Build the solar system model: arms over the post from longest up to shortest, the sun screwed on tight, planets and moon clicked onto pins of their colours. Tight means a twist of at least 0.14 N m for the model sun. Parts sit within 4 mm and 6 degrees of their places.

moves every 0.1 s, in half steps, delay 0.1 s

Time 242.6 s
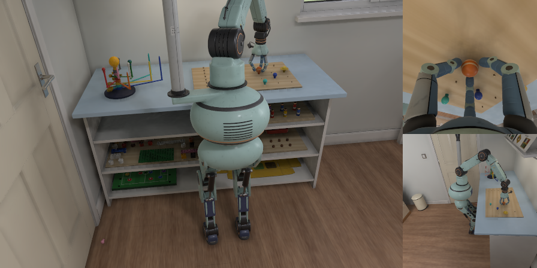C533 R579677699500600500600500509038t500474647i524514646m476513647e552550647

Rt500506500i496498500m505498500
Rt500502499i500499500m501499499
Rt500509496i490494496m511493495
Rt500517491i480488489m521487488
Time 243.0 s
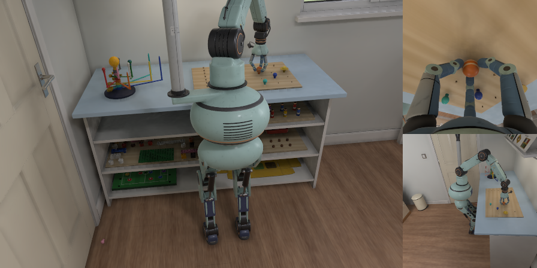C533 R579677699500600500600500509032t500478648i522513647m479513647e552550647

Rt500522488i473484483m527484483
Ri474485484
hold
Rt500520490i475485485
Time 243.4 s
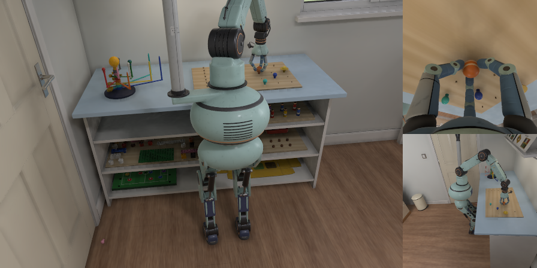C533 R579677699500600500600500509028t500480646i520512646m480511646e552550647

hold
hold
R500486500
R500470500
R496464499
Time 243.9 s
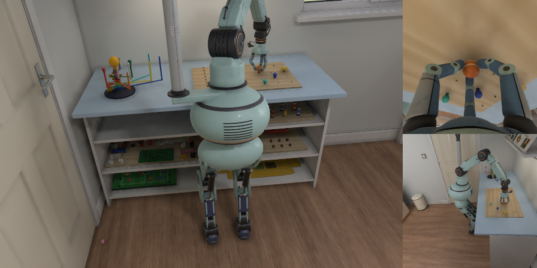C533 R579674699500600500600500509028t500480646i520512646m480511646e551548646

R486466495m526487485
R465474487
R444482479
R422482471
